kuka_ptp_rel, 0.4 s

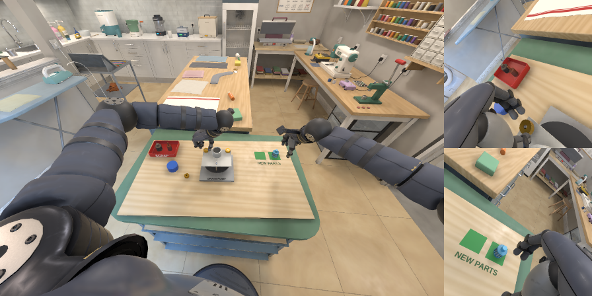R joints 81 25 -89 79 -124 58 -132, 666 -67 163, 0 0 -100, 97 26 0, 59, tips 14 9 124, 24 84 126, 6 83 125, -10 40 66, -21 39 59. L joints 88 40 -103 94 63 -104 140, 552 289 147, 1 -1 -100, -9 -100 0, 28, tips 15 -25 125, 23 -69 125, 7 -68 125, -10 -40 66, -21 -39 59. Torso joints 794. Base. Head 22 46. Camera 125 30 647, 65 26 -72, 38 -93 0

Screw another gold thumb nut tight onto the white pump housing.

R: PTP_REL {A1 0.30, A2 0.01, A3 -0.25, A4 0.15, A5 0.17, A6 0.03, A7 0.18}
R: GRIP(58.9)
L: PTP_REL {A1 5.02, A2 -9.80, A3 -11.30, A4 -20.99, A5 27.75, A6 -0.56, A7 27.23}
L: GRIP(28.2)
SET_torso({t1 -1.1})
